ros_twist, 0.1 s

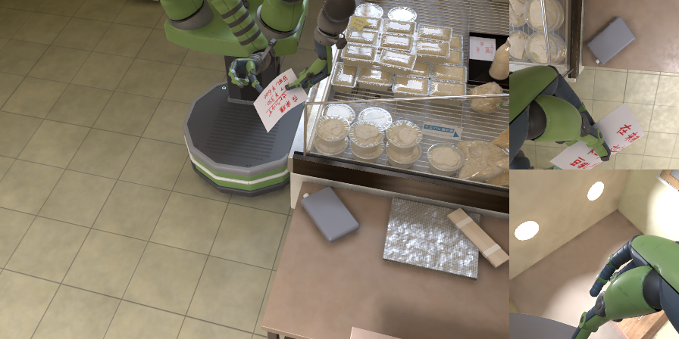R 618 222 1089, 90 43 9, 34 -80 49, 29, tips 16 9 146, 15 72 143, 6 35 80. L 671 356 1158, 48 -70 -53, 30 -44 85, 0, tips 16 -30 146, 15 -44 145, 6 -36 75. Camera 1735 566 2183, -59 -19 -79, -23 97 -6

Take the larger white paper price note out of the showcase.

right_twist: {linear: {x: 0.014, y: 0.014, z: 0.026}, angular: {x: -0.17, y: 0.09, z: 0.00}}
right_gripper: {position: 0.026}
right_thumb: {thumb_x: 0.000, thumb_y: 0.023, thumb_z: 0.002}
right_index: {index_x: 0.000, index_y: -0.020, index_z: 0.000}
right_middle: {middle_x: 0.000, middle_y: 0.000, middle_z: 0.000}
left_twist: {linear: {x: 0.000, y: 0.000, z: 0.000}, angular: {x: 0.00, y: 0.00, z: 0.00}}
left_gripper: {position: 0.000}
left_thumb: {thumb_x: 0.000, thumb_y: 0.000, thumb_z: 0.000}
left_index: {index_x: 0.000, index_y: 0.000, index_z: 0.000}
left_middle: {middle_x: 0.000, middle_y: 0.000, middle_z: 0.000}
